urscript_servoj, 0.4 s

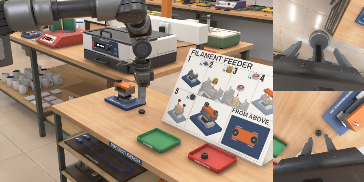R joints 98 44 -125 90 -61 6 -5, 537 -394 65, 0 0 -100, 63 78 0, 40. L joints 127 18 -96 129 -71 31 -156, 374 104 333, 0 0 -100, 0 -100 0, 110. Torso joints 791. Base. Camera -421 -1260 596, 68 64 -36, 68 -73 -1
servoj([1.7185, 0.7646, -2.1864, 1.5746, -1.0603, 0.1070, -0.0897]) # right
rq_move(163) # right
servoj([2.2236, 0.3143, -1.6790, 2.2454, -1.2354, 0.5394, -2.7210]) # left
rq_move(0) # left
set_torso([0.791])
set_base([0.000, 0.000, 0.0000])

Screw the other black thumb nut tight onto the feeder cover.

servoj([1.6693, 0.7554, -2.1771, 1.5429, -1.0376, 0.0895, -0.2207]) # right
servoj([2.2288, 0.3171, -1.6770, 2.2432, -1.2368, 0.5469, -2.7246]) # left
set_torso([0.788])
set_base([0.000, 0.000, -0.0002])
